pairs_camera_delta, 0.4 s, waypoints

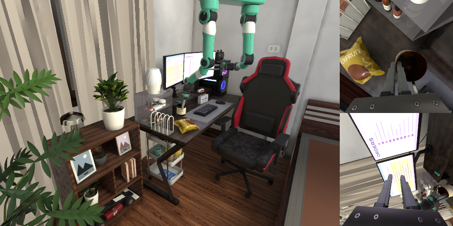R 380 -434 1774, -96 -4 29, -3 100 3, 22. L 109 -43 1636, -19 92 35, -15 -38 91, 5. Base. Camera 1368, 1 -93 -37

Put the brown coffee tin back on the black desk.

R: position x=+0 y=+0 z=+0 | L: position x=-6 y=+34 z=+10 rotation rx=-0.6 ry=-1.9 rz=-1.5 grip=-2
